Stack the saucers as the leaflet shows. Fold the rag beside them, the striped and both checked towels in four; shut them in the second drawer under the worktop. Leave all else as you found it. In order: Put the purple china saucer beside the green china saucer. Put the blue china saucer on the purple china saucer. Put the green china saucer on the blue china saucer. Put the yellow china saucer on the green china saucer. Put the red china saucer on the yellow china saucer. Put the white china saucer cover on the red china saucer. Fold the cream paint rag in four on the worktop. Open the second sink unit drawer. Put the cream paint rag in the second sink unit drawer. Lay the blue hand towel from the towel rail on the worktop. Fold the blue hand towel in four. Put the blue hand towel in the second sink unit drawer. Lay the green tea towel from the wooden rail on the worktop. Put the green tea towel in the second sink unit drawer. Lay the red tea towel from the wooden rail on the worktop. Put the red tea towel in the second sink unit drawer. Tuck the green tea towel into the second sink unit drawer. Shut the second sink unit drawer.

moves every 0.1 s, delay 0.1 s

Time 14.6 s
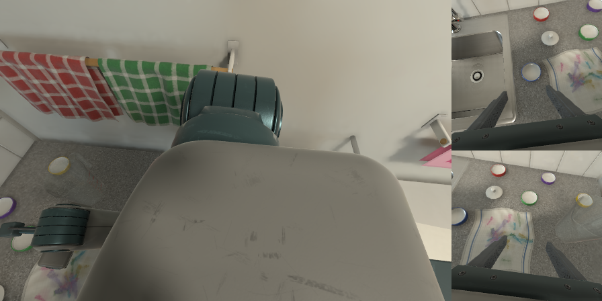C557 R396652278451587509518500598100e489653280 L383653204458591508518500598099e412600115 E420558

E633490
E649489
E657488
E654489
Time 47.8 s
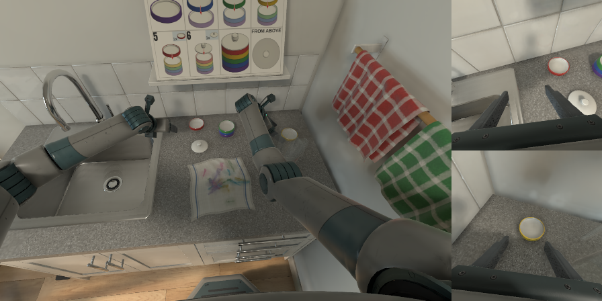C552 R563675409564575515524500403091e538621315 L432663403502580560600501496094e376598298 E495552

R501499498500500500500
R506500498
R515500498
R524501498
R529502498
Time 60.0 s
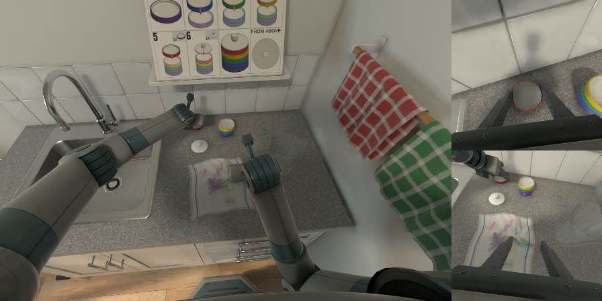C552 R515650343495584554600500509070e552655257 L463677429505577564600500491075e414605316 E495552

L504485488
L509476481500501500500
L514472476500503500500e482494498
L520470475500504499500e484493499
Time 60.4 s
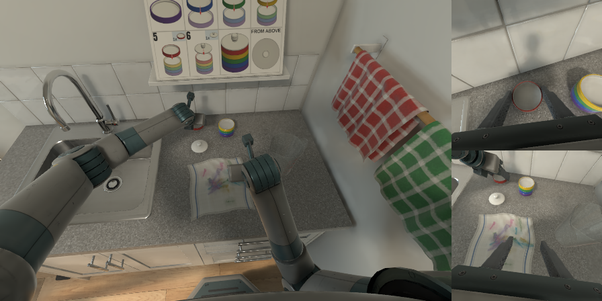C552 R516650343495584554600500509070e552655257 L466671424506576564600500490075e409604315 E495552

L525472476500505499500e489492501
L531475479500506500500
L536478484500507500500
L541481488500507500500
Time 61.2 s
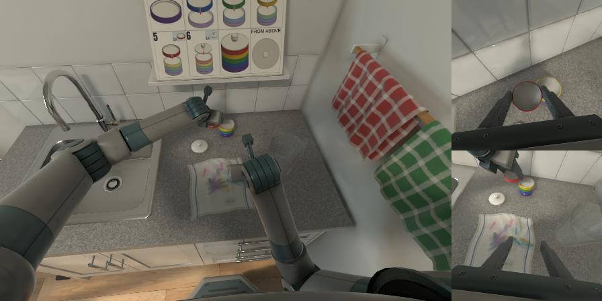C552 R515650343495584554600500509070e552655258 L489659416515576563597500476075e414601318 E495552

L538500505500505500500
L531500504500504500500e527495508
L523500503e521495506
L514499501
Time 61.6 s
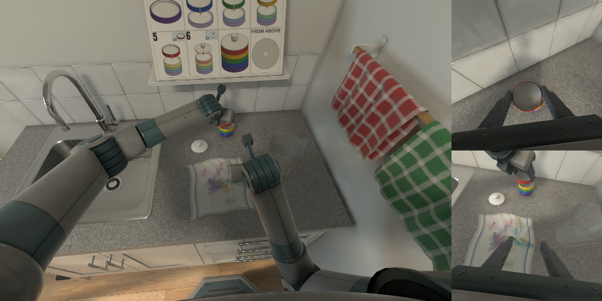C552 R515650343495584554600500509070e552655257 L500659418518577561596500471075e423600321 E495552

hold
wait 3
L500499499
L500500499
L500502499
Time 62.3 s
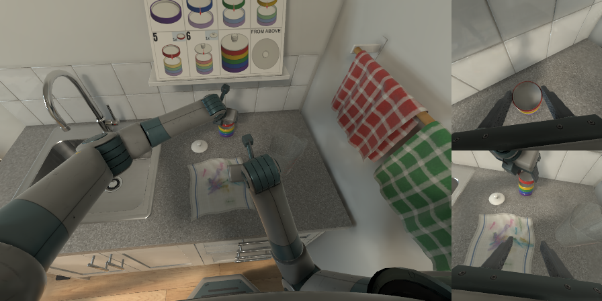C552 R515651343495584554600500509070e552655257 L502660418519577561596500471075e425600321 E495552

L499504499
L499505498
L499505498
L499505498
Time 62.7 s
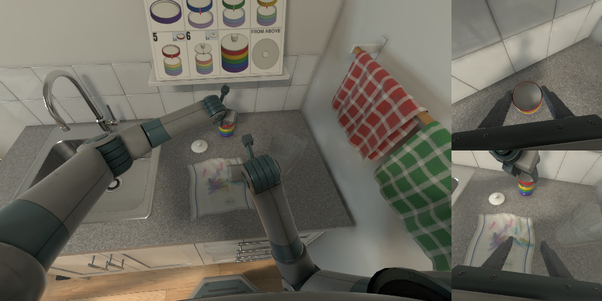C552 R515651343495584554600500509070e552655257 L501661418519577561596500471075e425601321 E495552

L500505498
L500504498
L500504499
L500503499
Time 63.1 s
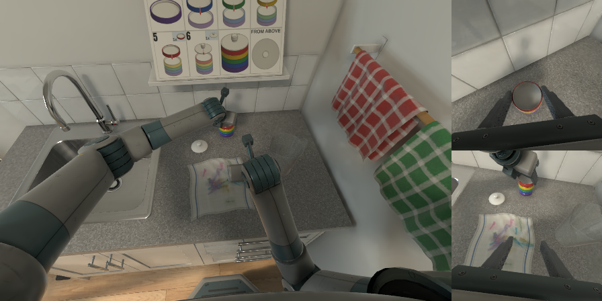C552 R515651343495584554600500509070e552655257 L501663418519577561596500471075e425602321 E495552

L500503499
L500499499
hold
hold
hold
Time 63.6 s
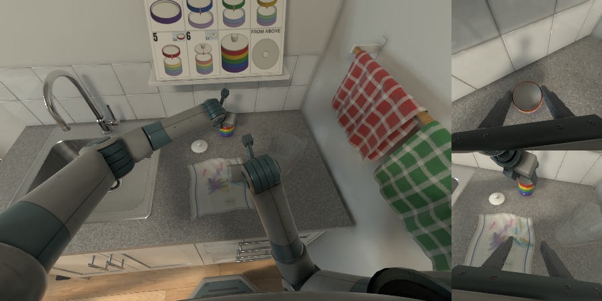C552 R515651343495584554600500509070e552655257 L501664419519577562596500471075e426602320 E495552

hold
hold
L500498498500500500517
L500499498
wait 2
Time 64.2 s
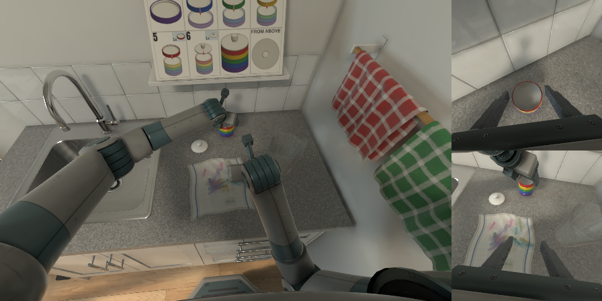C552 R515650343495584554600500509070e552655257 L501664418518577562596500471092e426602320 E495552

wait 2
L498493492
L494488485500501500495
L488484476
L481484472499500500495
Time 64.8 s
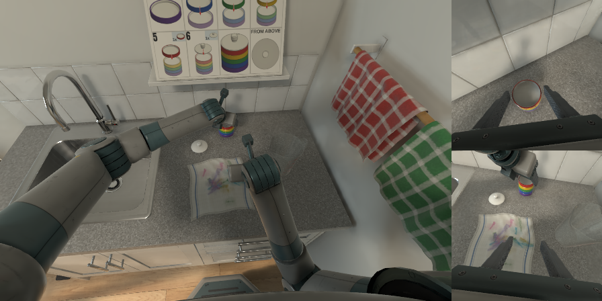C552 R515651343495584554600500509070e552655257 L499661415519577561596500471087e421602319 E495552

L474489470498499500500
L468495471497498500495
L464501472496498501500e464501488
L462506473496498501495e464501486
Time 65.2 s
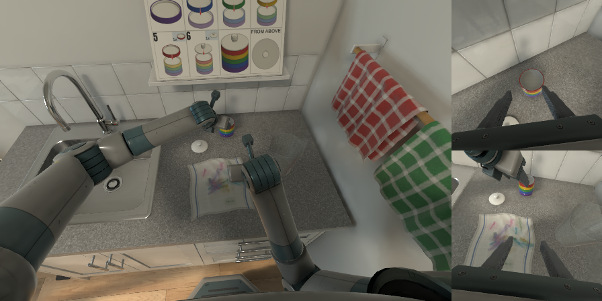C552 R515650343495584554600500509070e552655257 L490659405518578560596499472077e409603316 E495552

L462511474e465502484
L463515476498499501495
L464518478
L467520481500500500495
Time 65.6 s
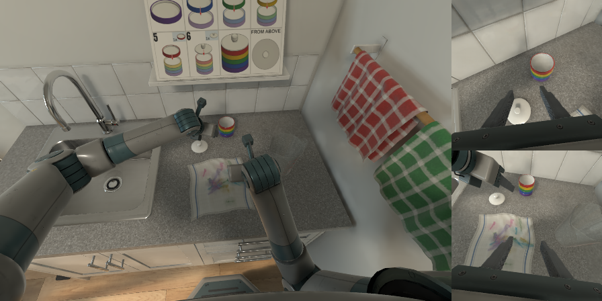C552 R516651343495584554600500509070e552655257 L478663398516580558596500473067e398605310 E495552

L474523486
L482524493500500500495
L491523498
L495519501500500500495
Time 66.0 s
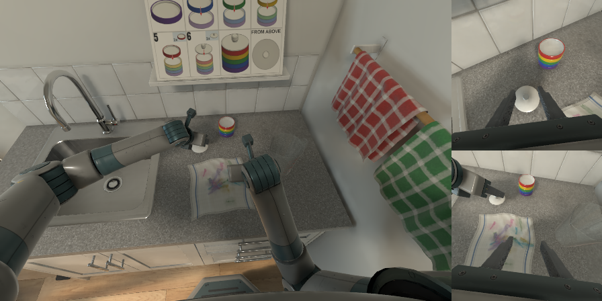C552 R516651343495584554600500509070e552655257 L471671395516580558596499473057e393608304 E495552

L499512501
L500505500500500500495
hold
L501499499500500500495
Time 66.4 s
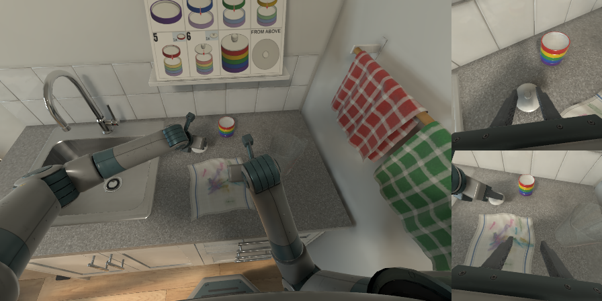C552 R516651343495584554600500509070e552655257 L470675395517580558596499473047e393609304 E495552

hold
hold
hold
L500499499500500500495
hold
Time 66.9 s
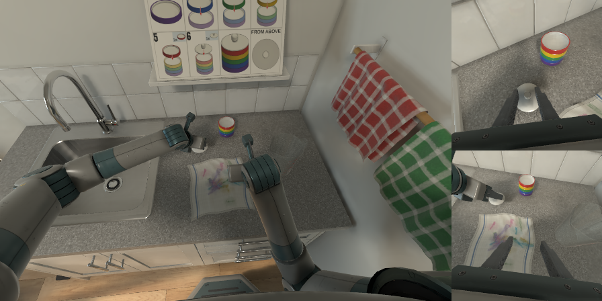C552 R516651343495584554600500509070e552655257 L470675395517580558596499473037e393609304 E495552

L500499499500500500495
hold
L501499499500500500495
hold
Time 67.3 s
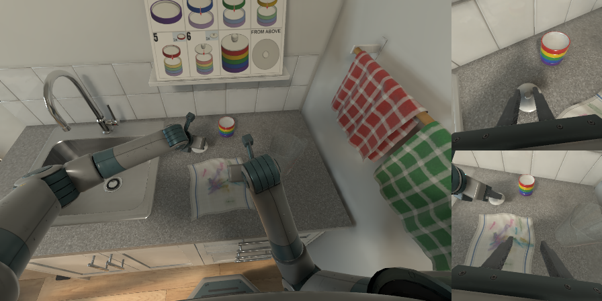C552 R516651343495584554600500509070e552655257 L470675395517580558596499473027e393609304 E495552

L501498499501500501495
hold
L501499498500500500495
L500499499500500500500
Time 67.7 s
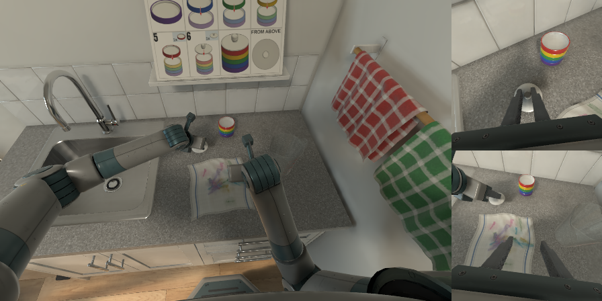C552 R516651343495584554600500509070e552655257 L470675395516580558596500473017e393610304 E495552

L500499499500500500495
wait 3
L501490499
L501480500e497489507
L504468501
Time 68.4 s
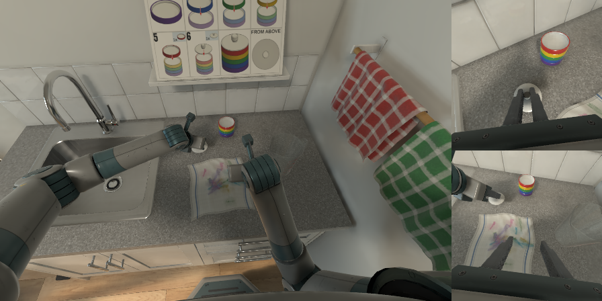C552 R516651343495584554600500509070e552655257 L470674395516580558596500473017e392609304 E495552

L507463503
L515463508
L523467513
L530472518
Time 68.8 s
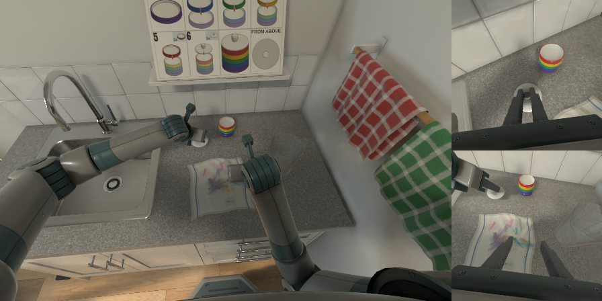C552 R516651343495584554600500509070e552655258 L473662397516580558596500473017e394603309 E495552

L535477520
L536480523e537488524
L537484524e539488523
L537488526
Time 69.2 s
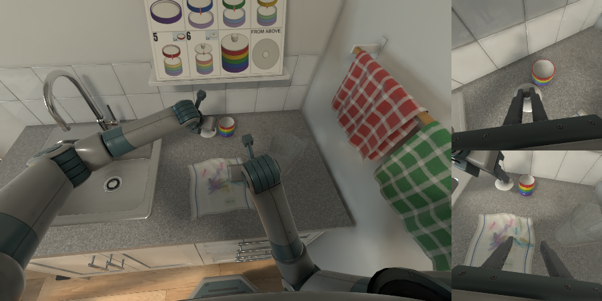C552 R515651343495584554600500509070e552655257 L484655404516580558596500473017e405600316 E495552

L537494527500501500500
L534497526501502500500
L530499524
L524500519501502500500
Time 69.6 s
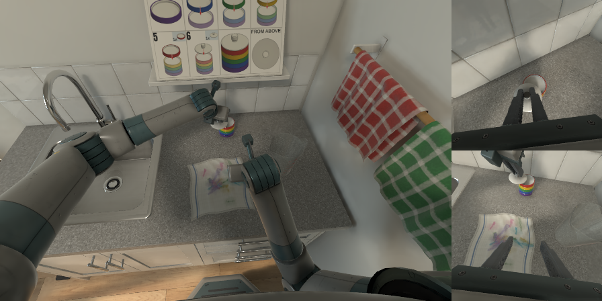C552 R515650343495584554600500509070e552655257 L495653413517580557596500472017e419597322 E495552

L518500515
L511499509
hold
hold
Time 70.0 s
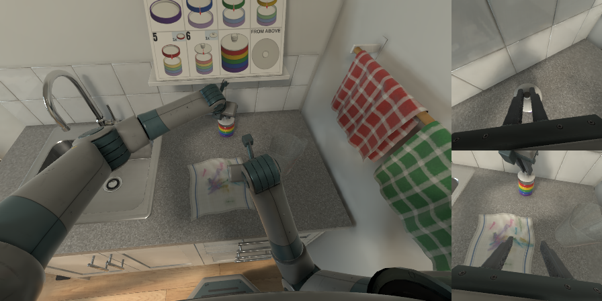C552 R515650343495584554600500509070e552655257 L501654418518580557596500471017e425596323 E495552

hold
hold
L500500498
L500501499
L500502499
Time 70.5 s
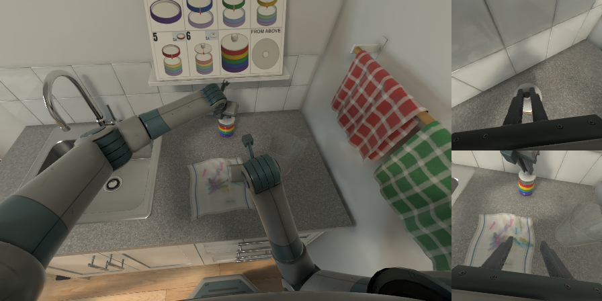C552 R515650343495584554600500509070e552655257 L501654418518580558596500471017e425596323 E495552

L500504499
L500505498
L500505498
L500505499
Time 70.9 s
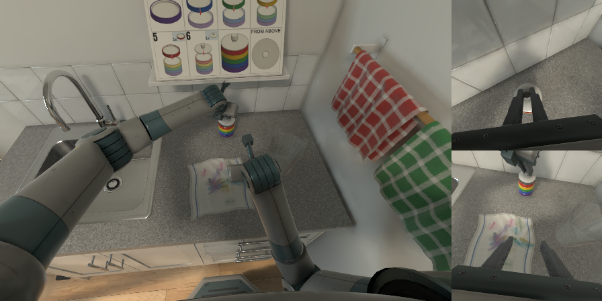C552 R515650343495584554600500509070e552655257 L501656418518580558596500471017e426597323 E495552

L500505499
L500505499
L500504498
L499503498
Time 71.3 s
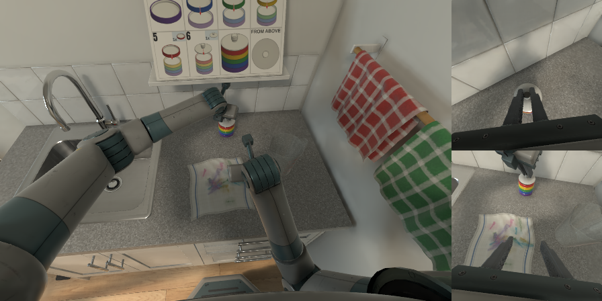C552 R515650343495584554600500509070e552655257 L501658419518580558596500471017e426598323 E495552

L499503499
L500498499
hold
hold
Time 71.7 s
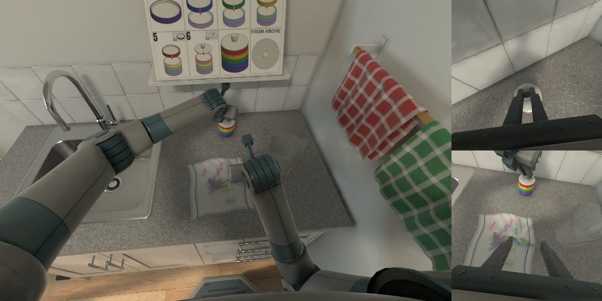C552 R515650343495584554600500509070e552655258 L501658419518580558596500471017e426598323 E495552

hold
hold
hold
L499499499500500500527
hold
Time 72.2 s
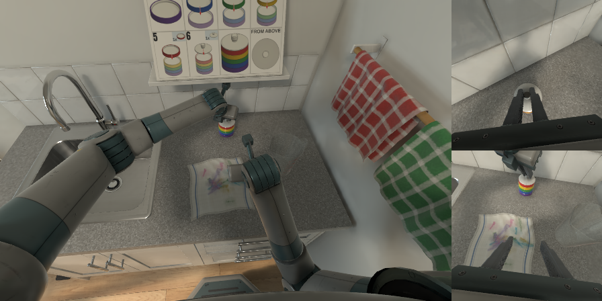C552 R515650343495584554600500509070e552655257 L502658418518580558596500471017e426598323 E495552

hold
hold
hold
L500499498
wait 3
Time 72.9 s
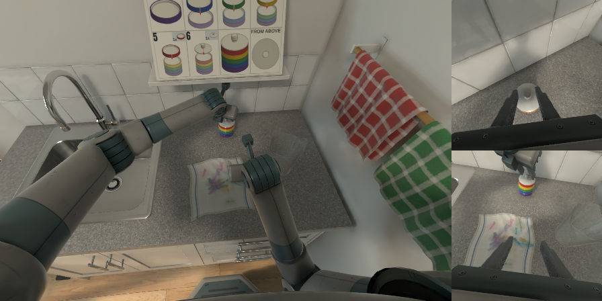C552 R515650343495584554600500509070e552655257 L501658418518580558596500471044e426598323 E495552

L496493490
L493487480499499500500
L488486471498497501500
L485489467497495501500
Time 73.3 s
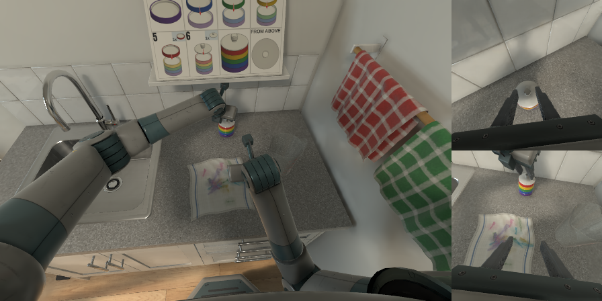C552 R515650343495584554600500509070e552655257 L499655414517580557596500472044e422599321 E495552

L483493466497494501500
L482495468496493501500
L488497477
L493498487
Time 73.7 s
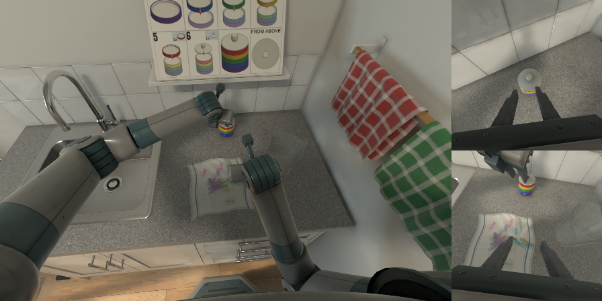C552 R515650343495584554600500509070e552655257 L494654404512582555598500479044e415600319 E495552

hold
hold
hold
B499500500
B490500500
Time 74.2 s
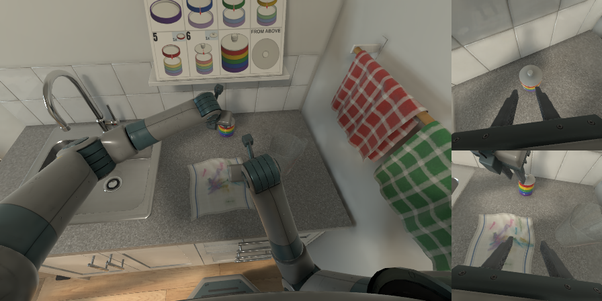C552 R515651343495584554600500509070e552655257 L493654403512583555598500479044e415601319 E495552

B475500500
B461500500
B455500501
B458500501
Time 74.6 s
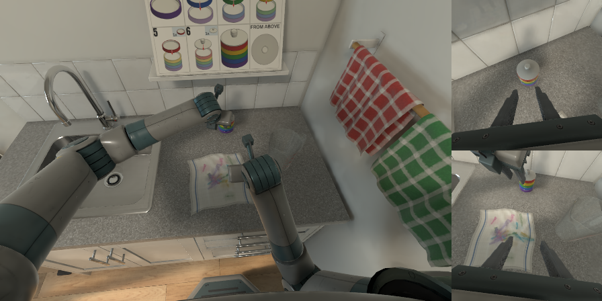C552 R516651341495584554600500509070e552655252 L494654401512583554598500479044e415600314 E495552

B469500500
B486500500
hold
hold
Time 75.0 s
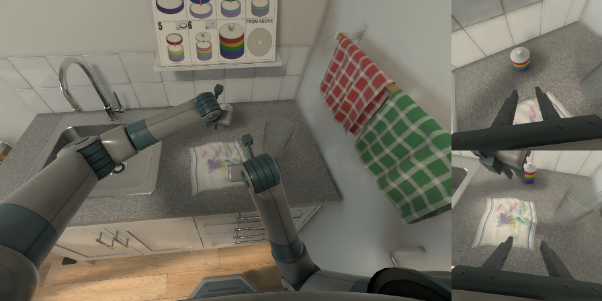C552 R515650345495583555600500509070e552655261 L493653405511583555598500479044e415601322 E495552

hold
hold
hold
hold
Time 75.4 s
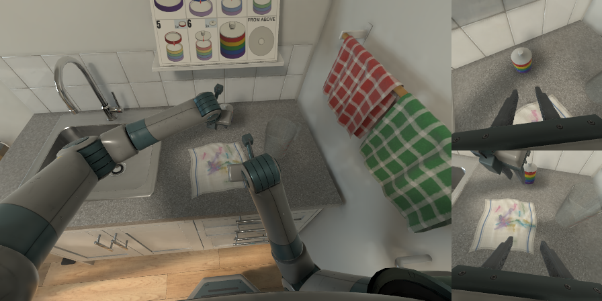C552 R516650343495584554600500509070e552655256 L494654402512583555598500479044e415600318 E495552

hold
hold
hold
hold
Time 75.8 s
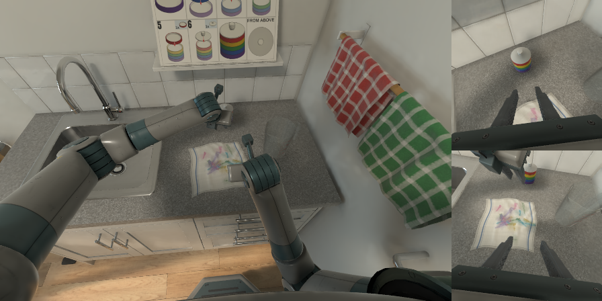C552 R515651343495584554600500509070e552655257 L493654403512583555598500479044e415601319 E495552

hold
hold
L500498499
R500494500e500495502 L500495500e501495500
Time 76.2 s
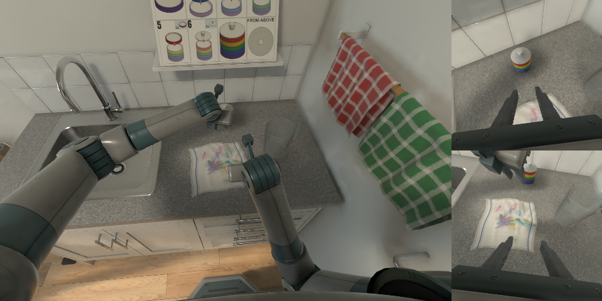C552 R515650343495584554600500509070e552655258 L493654403512583555598500479044e415601319 E495552

R500487500e500487502 L500487499e501488500
R500480499e500481502 L500480499e501481500
R500480498e500480501 L500479498e501480500
R500485498e500485501 L500485498e502485500
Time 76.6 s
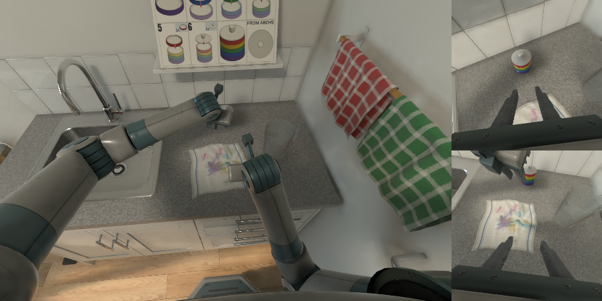C552 R515650343495584554600500509070e552654257 L493654403512583555598500479044e415600319 E495552

hold
hold
hold
hold
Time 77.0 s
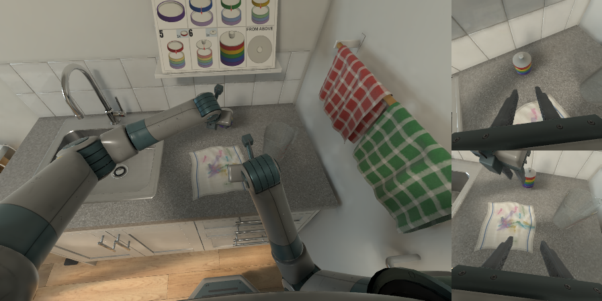C552 R515651343495584554600500509070e552655258 L493654403512583555598500479044e415601319 E495552

hold
R490505497498500500500 L493503495497498500500
R478511495495500500500 L485508491493495501500
R464520494492500499500 L474515486489491501500
